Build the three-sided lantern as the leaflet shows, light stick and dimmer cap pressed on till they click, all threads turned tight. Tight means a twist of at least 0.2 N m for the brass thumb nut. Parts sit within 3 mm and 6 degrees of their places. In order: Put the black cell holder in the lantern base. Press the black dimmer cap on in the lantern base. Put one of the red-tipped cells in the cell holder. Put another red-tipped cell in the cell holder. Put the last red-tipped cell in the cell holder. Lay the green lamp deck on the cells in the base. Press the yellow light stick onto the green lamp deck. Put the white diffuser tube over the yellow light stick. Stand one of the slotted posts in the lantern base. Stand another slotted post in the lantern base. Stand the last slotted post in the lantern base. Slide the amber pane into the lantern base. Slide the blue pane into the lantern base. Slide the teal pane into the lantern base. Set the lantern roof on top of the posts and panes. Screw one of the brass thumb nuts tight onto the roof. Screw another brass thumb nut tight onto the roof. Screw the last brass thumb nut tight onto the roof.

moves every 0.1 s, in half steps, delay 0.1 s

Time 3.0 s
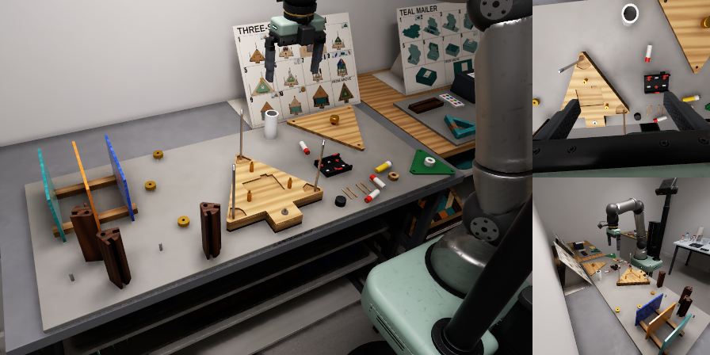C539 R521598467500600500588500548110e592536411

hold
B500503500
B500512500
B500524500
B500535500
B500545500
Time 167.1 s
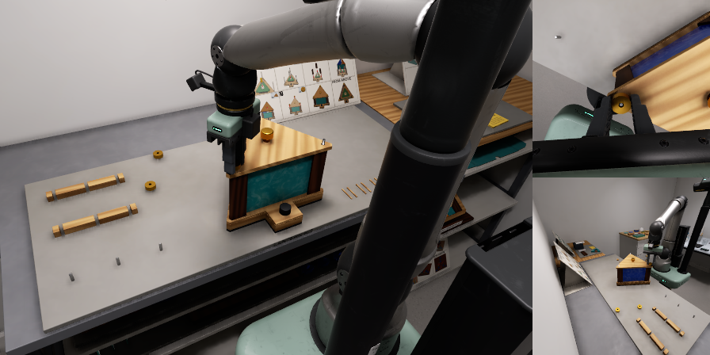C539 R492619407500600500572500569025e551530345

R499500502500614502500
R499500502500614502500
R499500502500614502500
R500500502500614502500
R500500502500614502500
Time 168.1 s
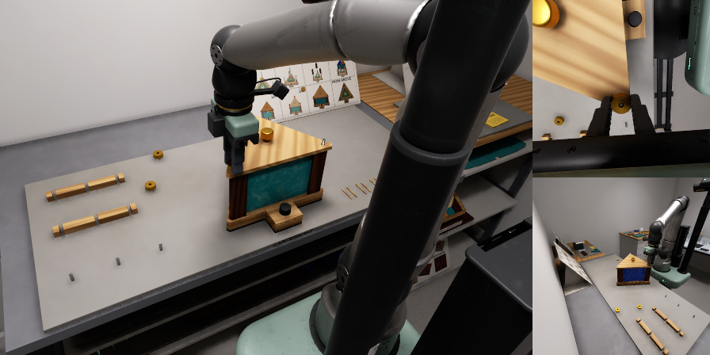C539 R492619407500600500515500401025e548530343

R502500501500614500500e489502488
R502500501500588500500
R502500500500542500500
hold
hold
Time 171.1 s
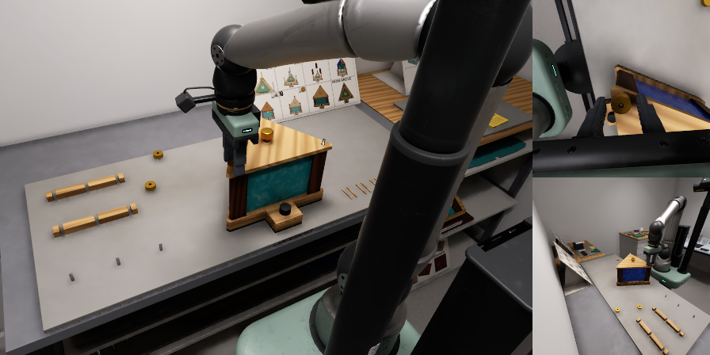C539 R492619407500600500429500570040e552530347

R500500500500384500500
R500500500502386500500
R500500500500402500500
R500500500500424500479
R500500500500456500500
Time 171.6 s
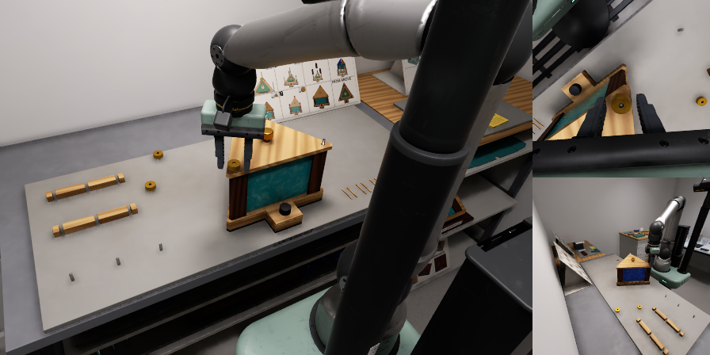C539 R492619407500600500400500493025e553530347

hold
hold
R500500500500508500500
R500500500500548500490
R500500500500592500500
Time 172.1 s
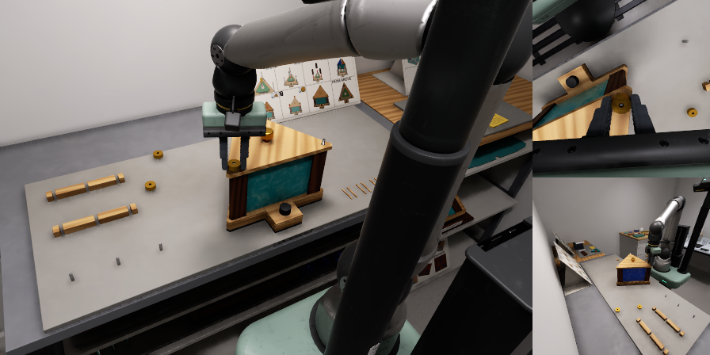C539 R492619407500600500400500502024e553530347

R500500500500610500500
R500500500500612502500
R500500500500614502500
R500500500500614500500
R500500500500612500500
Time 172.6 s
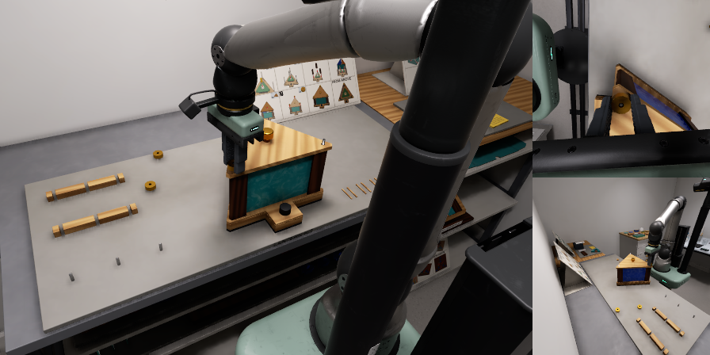C539 R492619407500600500463500593024e552530346

R500500500500612500500
R500500500500614500500
R500500500500614500500
R500500500500612502500
R500500500500614502500
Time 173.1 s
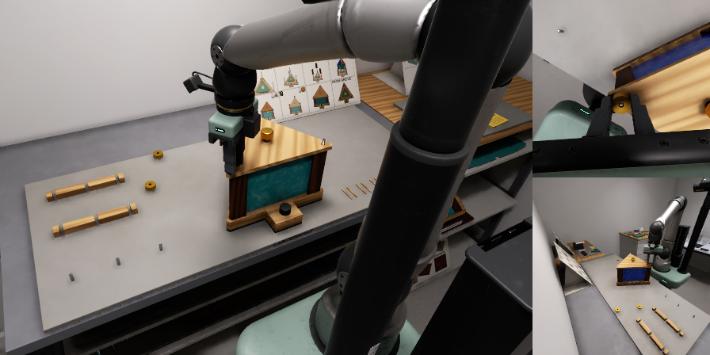C539 R492619407500600500556500583024e551530345

R500500502500614500500
R500500502498612500500e488500495
R500500502500614500500
R500500502500614500500
R500500500500614500500
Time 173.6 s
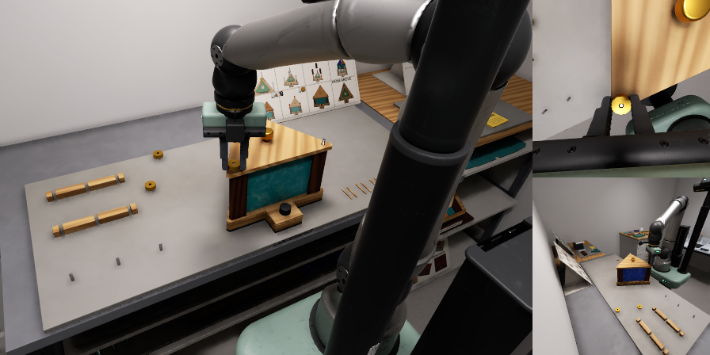C539 R492619407500600500597500477023e549530344

R500500500500612500500
R500500500500612500504
R500500500500614500500
R500500500500614500500
R500500500500614500500
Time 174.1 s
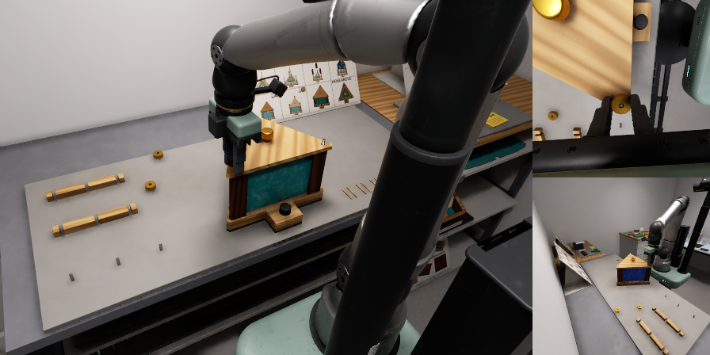C539 R492619407500600500526500403024e548530343

R500500500500614500500
R500500500500606500500
R500500500500564500500
R500500500500522500500
hold
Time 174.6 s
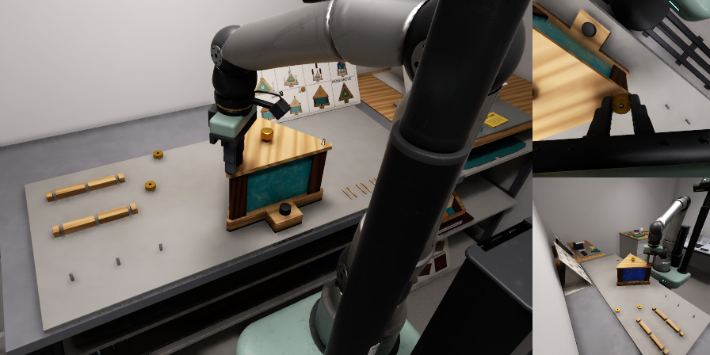C539 R492619407500600500465500406024e547531342

hold
R500500500500500500516
hold
hold
hold
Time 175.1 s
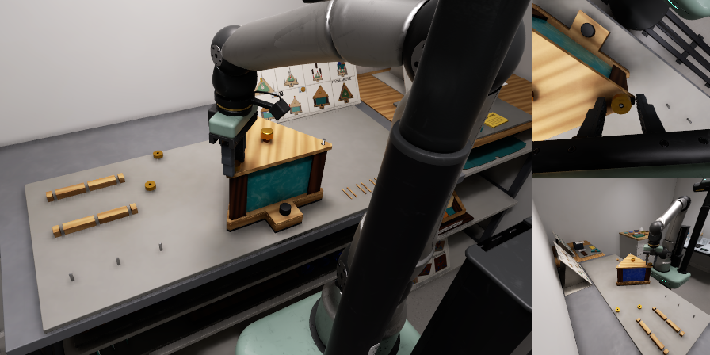C539 R492619407500600500465500406040e547531342

R500500500500492500500
R500500500500450500500
R500500502500406500500
R500500500500386500500
R500500500500384500500
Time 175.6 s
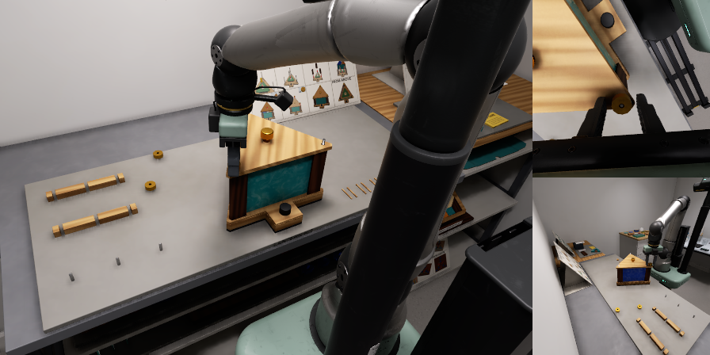C539 R492619407500600500534500406040e548530343

R500500500500384500500
R500500500500384500500
R500500500500382500500
R500500500500382500500
R500500500500384500500
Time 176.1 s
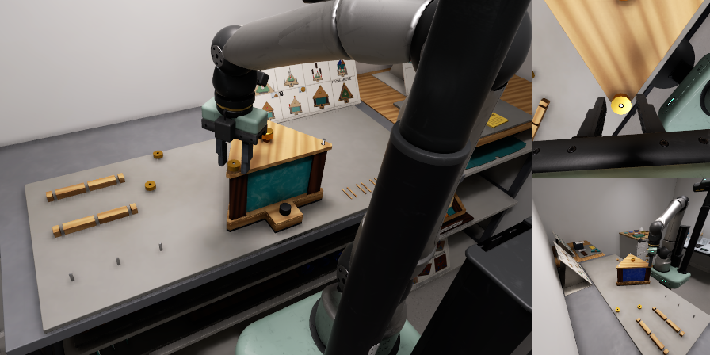C539 R492619407500600500599500490040e550530344

R500500500500384500500
R500500500500384500500
R500500500500384500500
R500500500500384500500
R500500500502382500500
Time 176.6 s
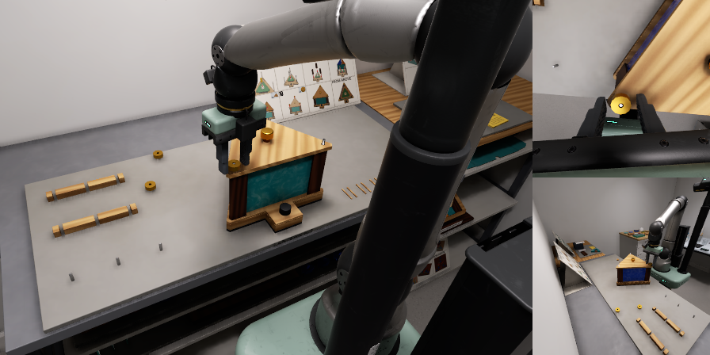C539 R492619407500600500562500579040e551530345

R500500500502382500500
R500500500500384500500
R500500500500384498500
R500500500500382500500
R500500500500384500500
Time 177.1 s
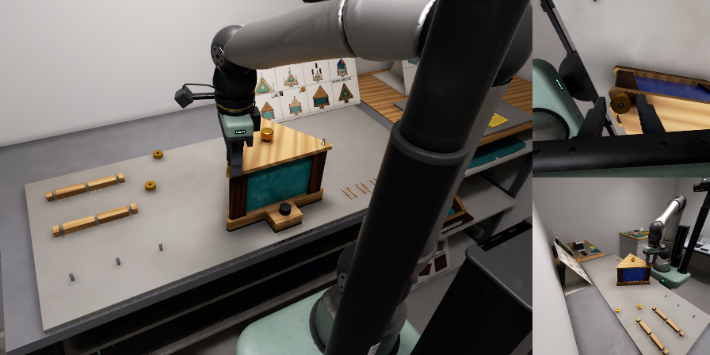C539 R492619407500600500446500584040e552530346

R500500500502384500500
R500500500502384500500
R500500500500382500500
R500500500500384500500
R500500500500392500461
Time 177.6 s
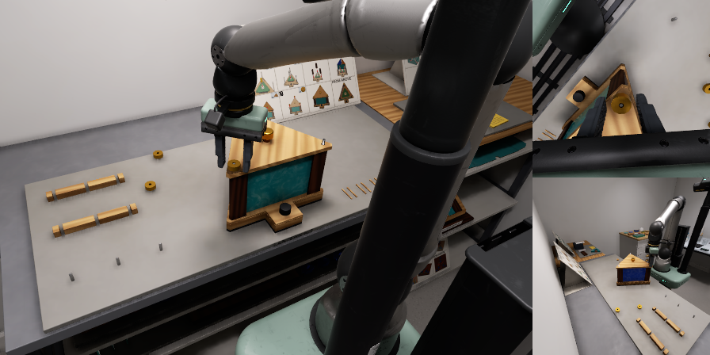C539 R492619407500600500400500500040e553530347

R500500500500434500500
R500500500500478500500
hold
hold
hold
R500500502500546500500
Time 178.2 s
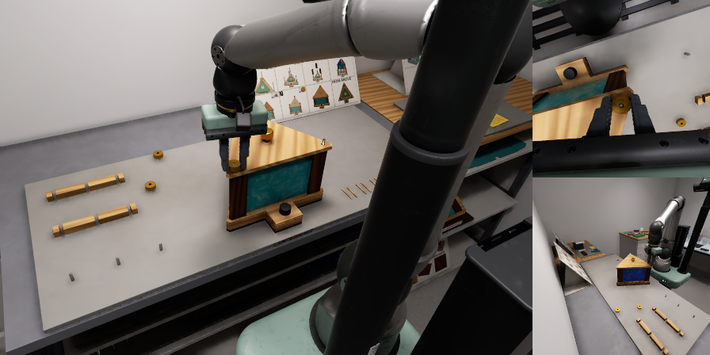C539 R492619407500600500403500475025e553530348

R500500502500592500500
R500500500500608500500
R500500500500608500500
R500500500500608500500
R500500502500608500500
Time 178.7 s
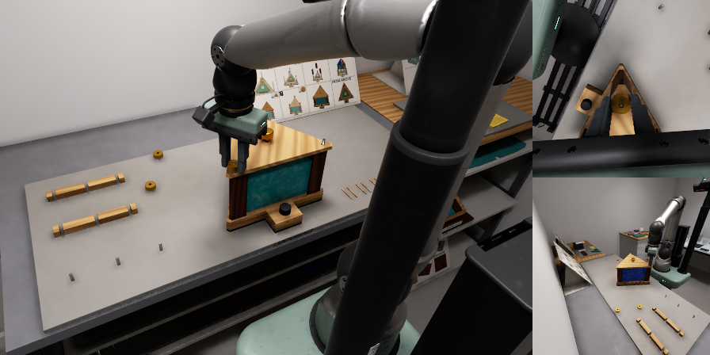C539 R492619407500600500428500570025e553530347

R500500502500608500500
R500500500500608500500
R500500500500608500500
R500500500500608500500e492500492
R500500500500608502500
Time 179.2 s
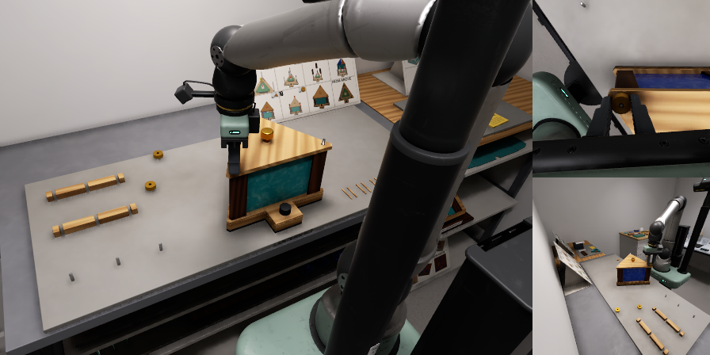C539 R492619407500600500523500597025e551530346

R500500500500608502500
R500500500500608500500
R500500500498606500500
R500500500498608500500
R500500500500608500500
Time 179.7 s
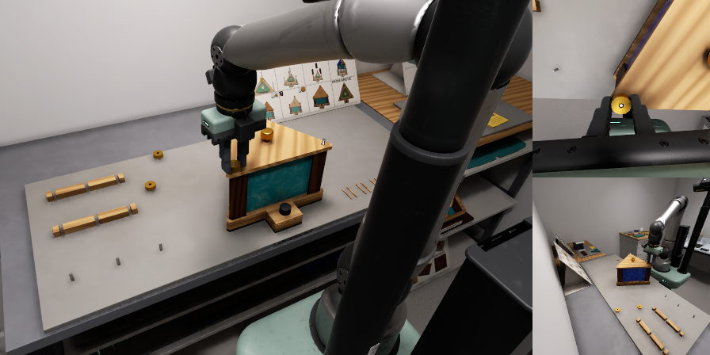C539 R492619407500600500592500540025e550530345

R500500500500608500500
R500500500500608502500
R500500500500608502500
R500500500500608502500
R500500500500608502500
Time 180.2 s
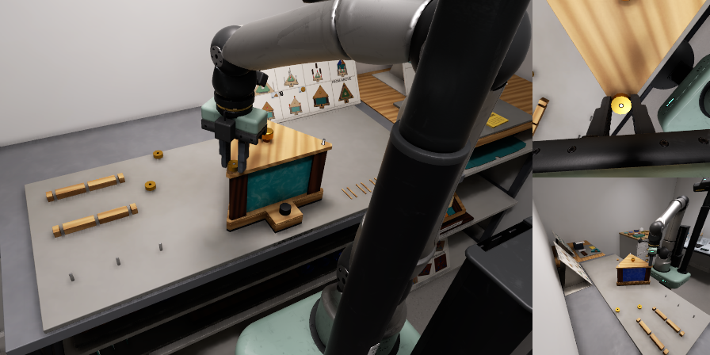C539 R492620407500600500574500433025e549530344

R500500500500602502500
R500500500500580500500
R500500500500558500500
R500500500500548500500
R500500500500544500500
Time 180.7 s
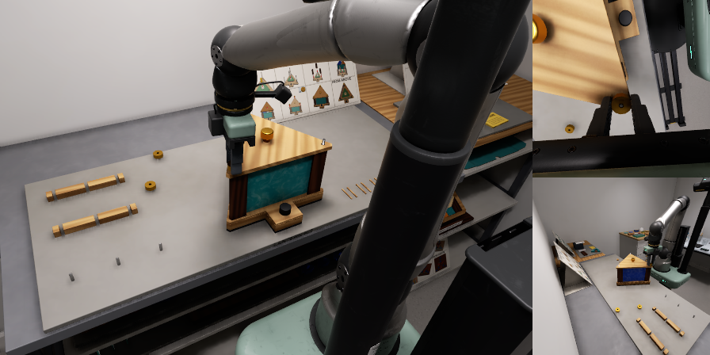C539 R492620407500600500523500403025e548530343

R500500500500544500500
R500500500500546500500
R500500500500546500500
R500500500500544500500
R500500500500534500500
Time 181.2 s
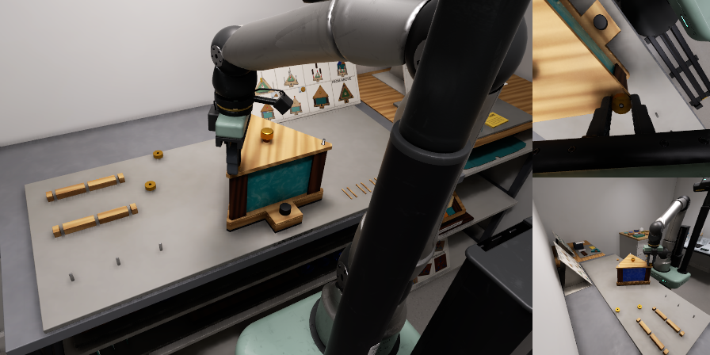C539 R492620407500600500482500402025e548530342

R500500500500522500500
R500500500500518500500
R500500500500518500500
R500500500500498500500
hold
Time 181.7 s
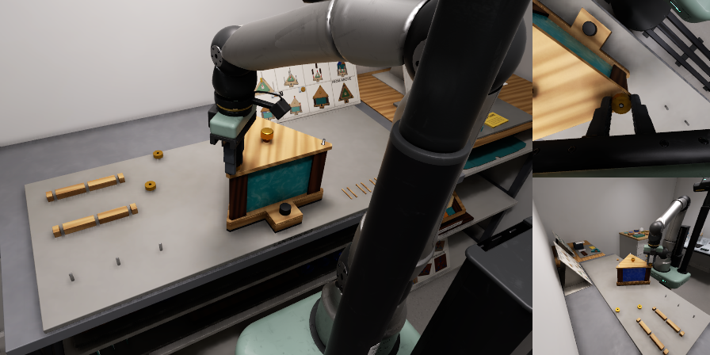C539 R492620407500600500470500405025e548530342

hold
hold
hold
R500500500500498500511
hold
hold
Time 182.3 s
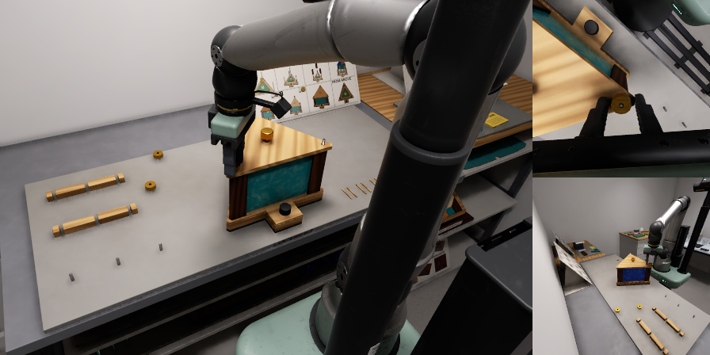C539 R492620407500600500472500404036e548530342

hold
R500498500
R500482500500496500500
R500462500500488500500
R500442500500458500500
R498426500500424500500
R496416501500406500500
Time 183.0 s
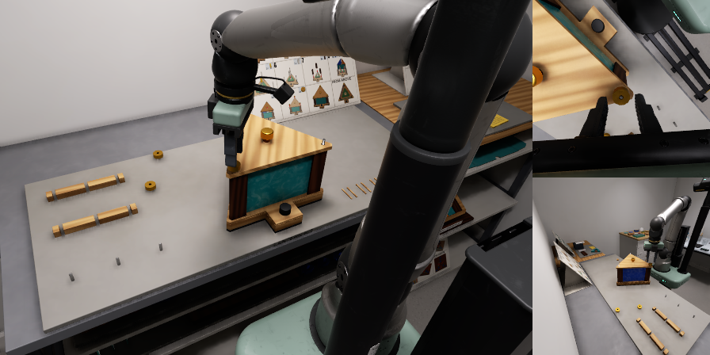C539 R492609407500600500496500400036e549531339

R495414503500402500500
R491414506500398498500
R485414508500398498506
R475420515500398500500
R464432521500398500500
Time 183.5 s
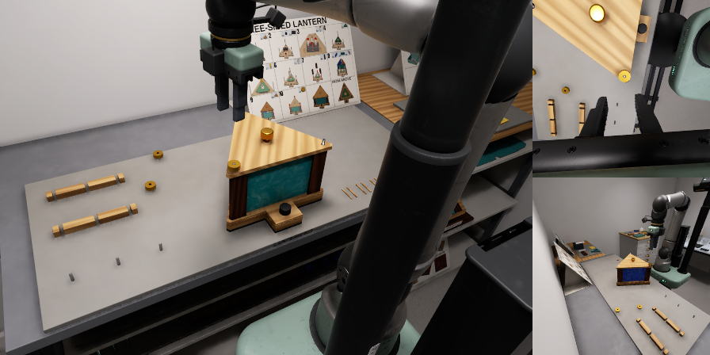C539 R488583409500600501585501447042e550530343

R448474530500398498500
R437518535500398498500
R435548535500398500500
R442560531500398500500
R444564531500398500500
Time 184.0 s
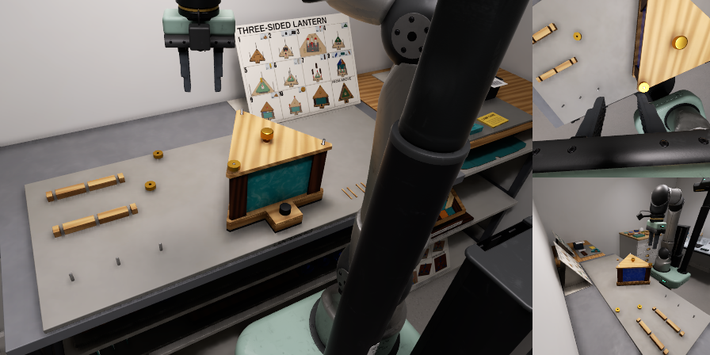C539 R473588417500600500591500541042e542531360

R444566531500398500500
R444564531500398500500
R444564531500398502500
R444564531500398502500
R447564528500398500500e468528568
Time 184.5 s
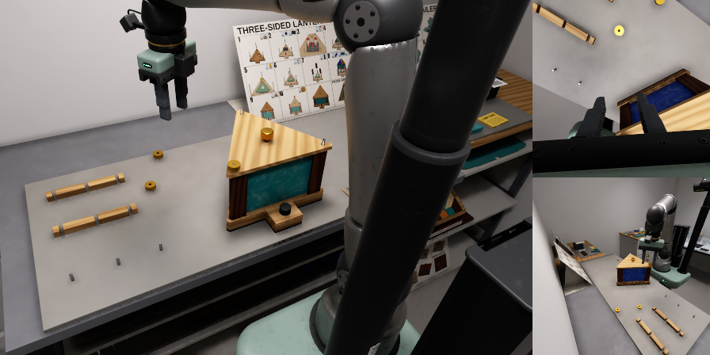C539 R457606426500600500516500599042e532536377

R449566527500398500500
R452570529500400502500
R458574523500400502500
R464580519500404500500
R471586516502430500500
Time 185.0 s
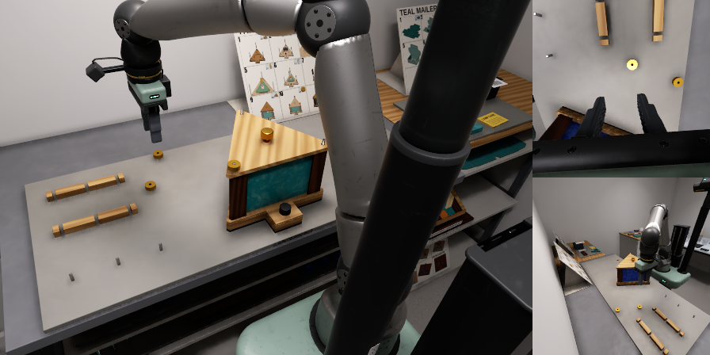C539 R445623432500600500435500576042e523546395

R476592512500460502500
R484592508500484502500
R489588507
R494568501
R498546500
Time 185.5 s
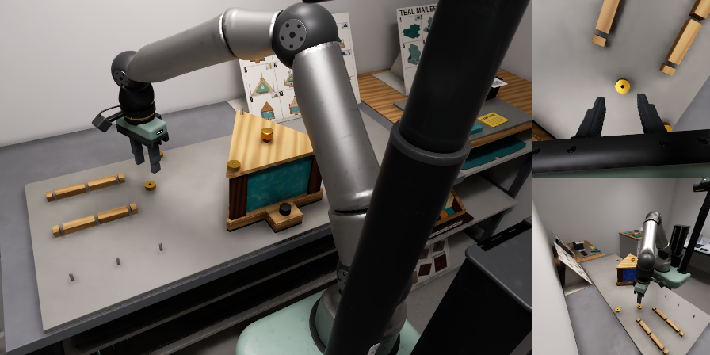C539 R440648435500600500417500556042e517554404

R500522500
hold
R500500502
hold
R500500500
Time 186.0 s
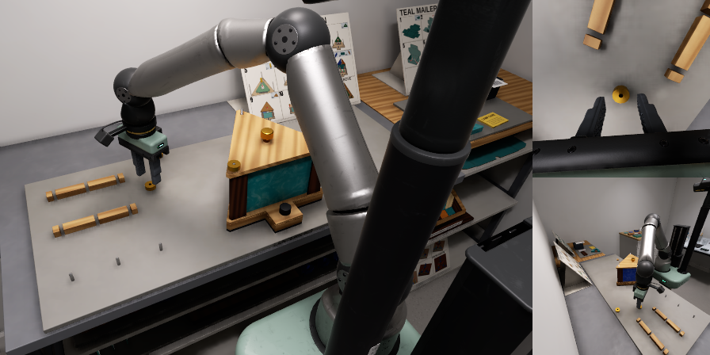C539 R440652435500600500417500556042e516555405

hold
hold
hold
R502498500
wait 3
R500514500
R500528500
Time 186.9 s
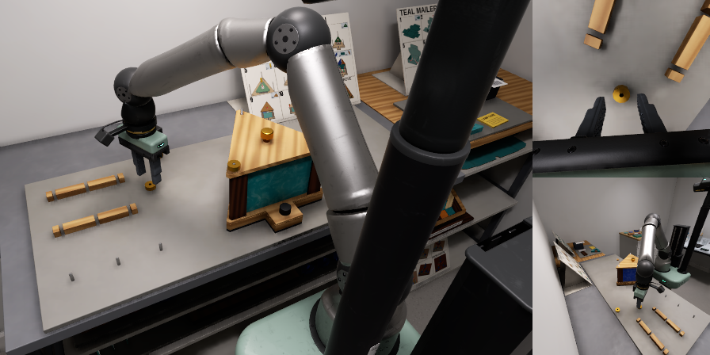C539 R440652435500600500417500556042e516555405

R500532500
R500526498500498500500
R500518498
R500510500500500500500
hold
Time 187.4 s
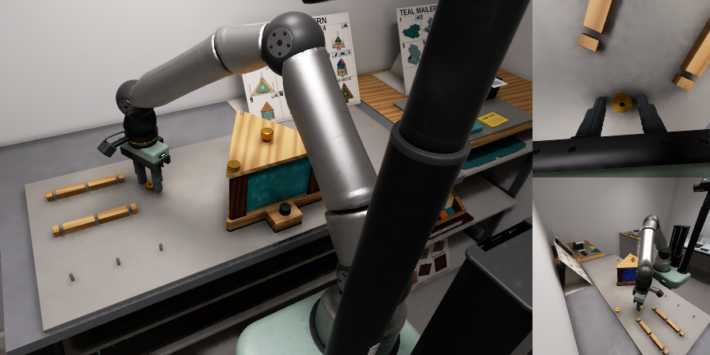C539 R440659435500600500417500556042e515557407

hold
R500500500500500500477
hold
hold
hold
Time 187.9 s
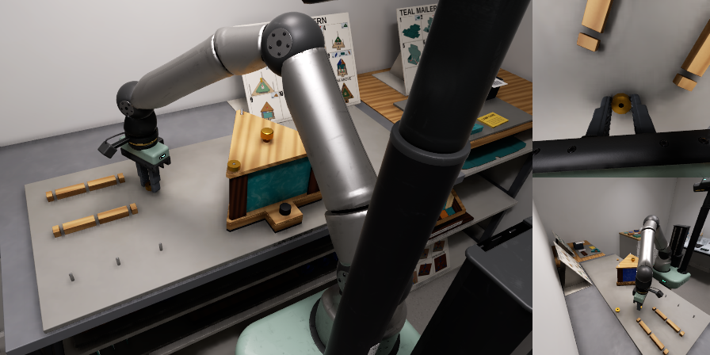C539 R440659435500600500417500556025e515557407

hold
hold
R500500500500500500490
hold
R500502502
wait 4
R503482503
R508460506
R523438511
R540430519
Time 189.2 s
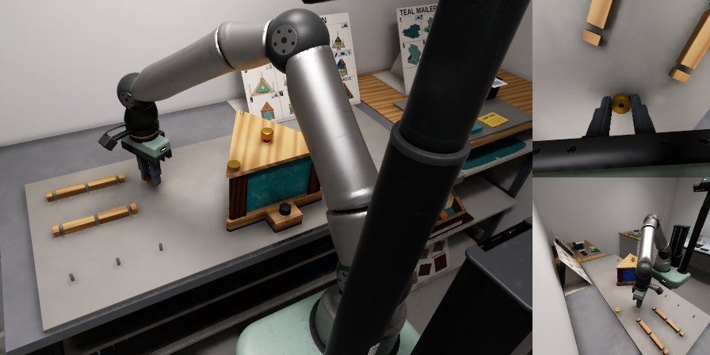C539 R444649437500600500417500556025e518554405

R554426526
R561428528
R566430531
R568434532
R568436534
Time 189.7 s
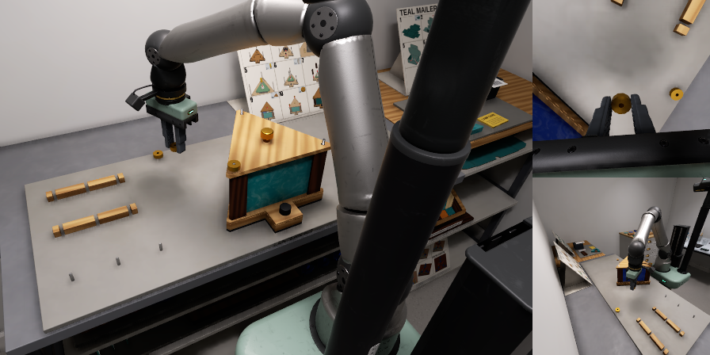C539 R462630445500600500417500556025e532545398

R571438536500498500500
R571440536500488500500
R573440535500476498500e542486485
R575444535500468498500
R575452537500464500500
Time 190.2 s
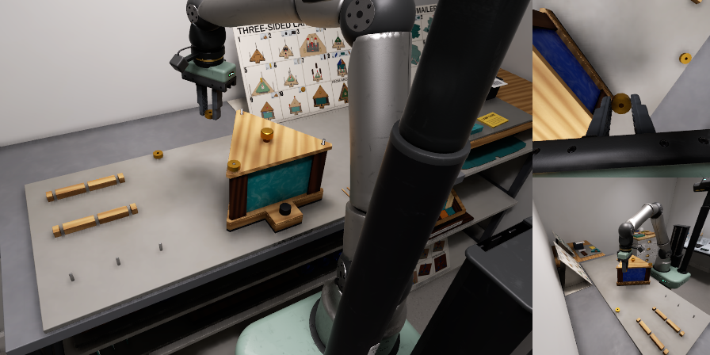C539 R480615454500600500409500542025e543540392

R573468535500466500500
R564490531500470500500
R540514519500480500500
R514528507500490498500
R500520502
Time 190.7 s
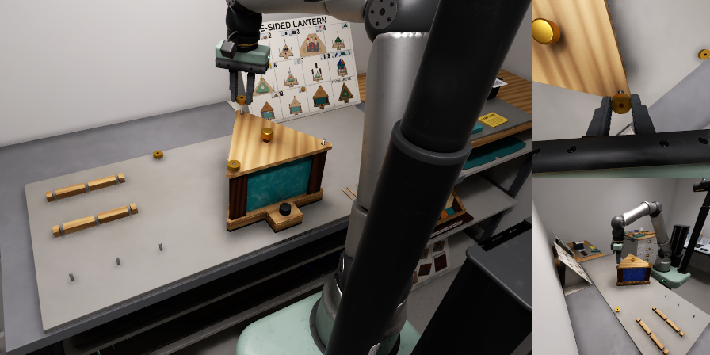C539 R493614461500600500402500520025e549539391

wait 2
R500500500
hold
R500502500
R500504498
R501508498
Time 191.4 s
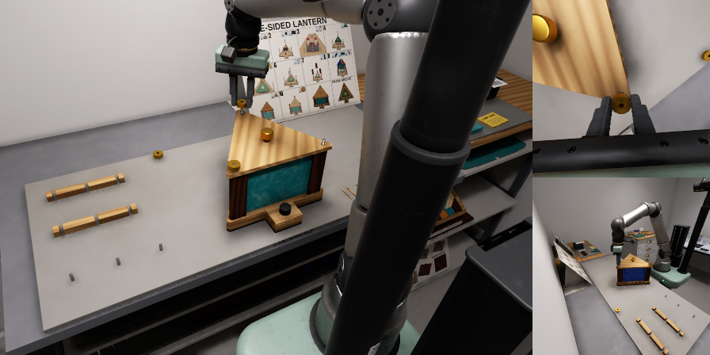C539 R493615461500600500402500520025e549539392

R502508500
R500510500
R500510500
R500508500
R500508500
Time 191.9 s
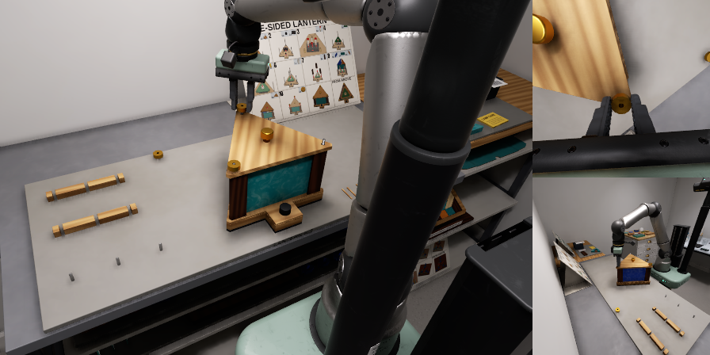C539 R493618461500600500402500520025e549539392

hold
R500502500
hold
hold
R500502500500548500500
R500502500500596500500
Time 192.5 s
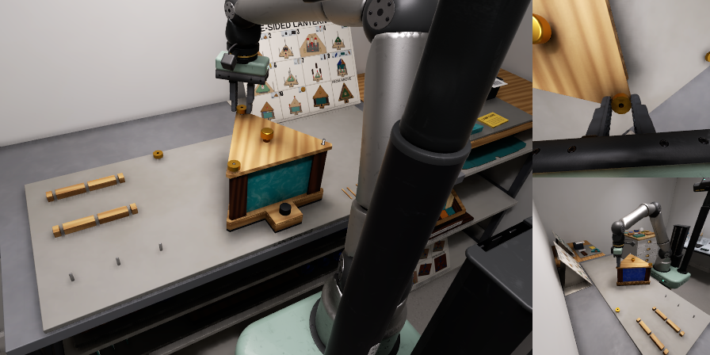C539 R493618461500600500406500534025e548539392

R500502500500612500500
R500502500500612500500
R500502500500612500500
R500502500500614500500
R500502500500614500500
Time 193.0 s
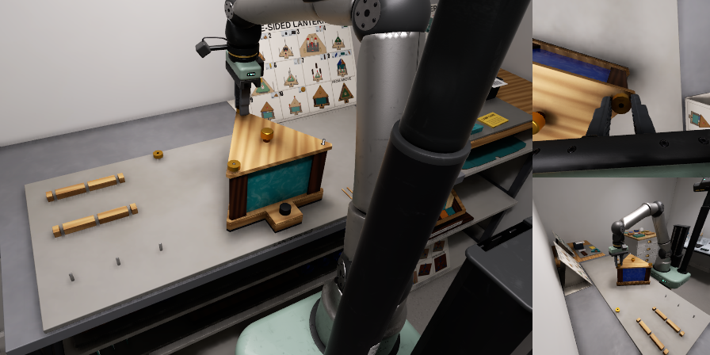C539 R493618461500600500485500599025e544538389

R500502500500612500500
R500502500500612500500
R500502500500614500500
R500502500500612500500
R500502500500612500500
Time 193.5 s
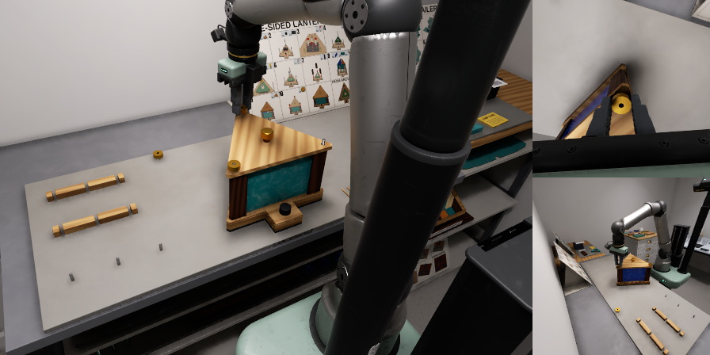C539 R493619461500600500580500559025e540538387

R500502500500612500500
R500502500500612500500e495498495
R500502500500612500500
R500502500500614500500
R500502500500614500500
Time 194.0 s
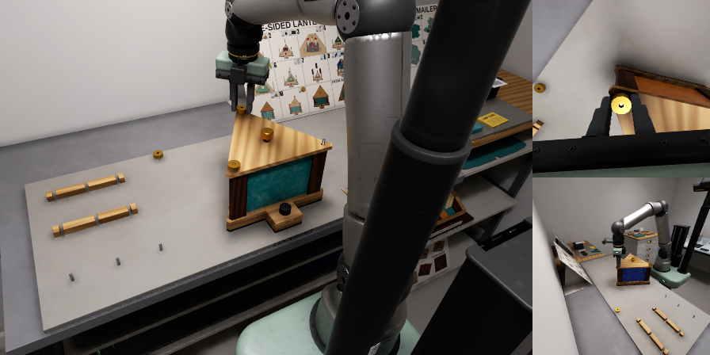C539 R493619461500600500590500457025e537537385

R500502500500614500500
R500502500500612500500
R500502500500612500500
R500502500500614500500
R500502500500614500500
